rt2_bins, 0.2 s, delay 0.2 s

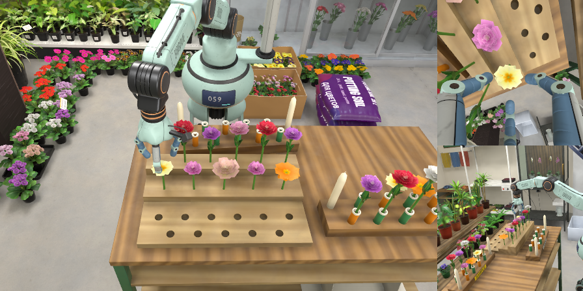R 634 -184 177, 0 -1 -100, 56 -83 0, 62, tips 0 -42 146, 32 19 146, -33 19 146. Base. Camera 1262 -60 820, -73 4 -69, 3 100 3

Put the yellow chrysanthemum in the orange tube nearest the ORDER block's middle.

0 128 128 128 128 128 128 130 128 128 128 128 128 128 128 128 128 128 128 128
